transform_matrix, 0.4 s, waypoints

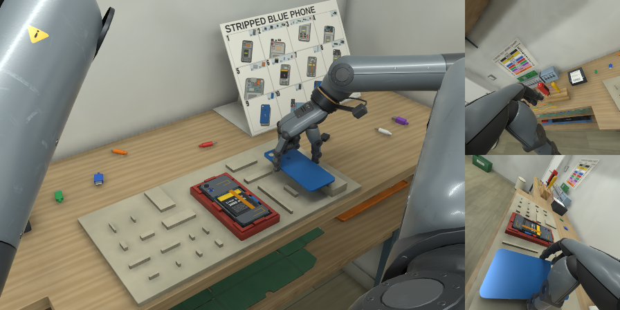R 385 -455 64, 0 -1 -100, 81 59 -1, 51, tips 16 0 124, 28 91 126, 6 44 66, -13 41 58. L 516 194 406, 0 0 -100, -100 0 0, 96, tips 17 13 122, 29 -106 123, 6 -107 125, -18 -107 121. Base. Camera 125 413 662, 36 -76 -55, -90 -43 1
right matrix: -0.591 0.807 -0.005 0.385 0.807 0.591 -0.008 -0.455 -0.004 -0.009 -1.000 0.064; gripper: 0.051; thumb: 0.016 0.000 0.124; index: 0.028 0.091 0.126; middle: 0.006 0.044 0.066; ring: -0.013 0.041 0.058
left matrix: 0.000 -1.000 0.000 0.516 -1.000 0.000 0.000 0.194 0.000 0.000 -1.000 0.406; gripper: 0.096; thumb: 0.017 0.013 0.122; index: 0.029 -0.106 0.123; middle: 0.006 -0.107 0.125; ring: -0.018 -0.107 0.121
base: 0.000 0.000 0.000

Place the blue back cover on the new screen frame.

right matrix: -0.603 0.798 -0.021 0.444 0.798 0.603 0.001 -0.364 0.013 -0.016 -1.000 0.069; gripper: 0.037; thumb: 0.017 0.008 0.125; index: 0.027 0.083 0.126; middle: 0.006 0.045 0.063; ring: -0.013 0.041 0.057
left matrix: 0.000 -1.000 0.000 0.517 -1.000 0.000 -0.001 0.194 0.001 0.000 -1.000 0.406
